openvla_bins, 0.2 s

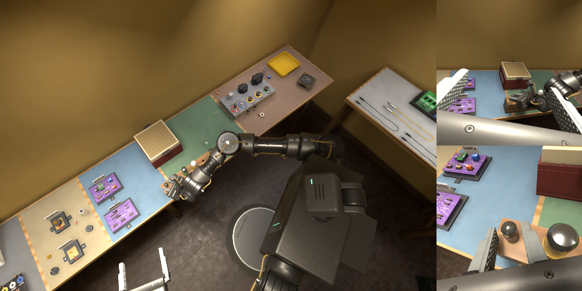R -268 209 1172, -72 -2 70, 40 -83 39, 33. L -232 349 682, -34 -72 61, 94 -30 17, 110. Base. Camera 1279, 1 -42 -91

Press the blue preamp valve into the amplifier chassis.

123 127 132 128 128 128 76 128 128 128 128 128 128 255 128 128 128
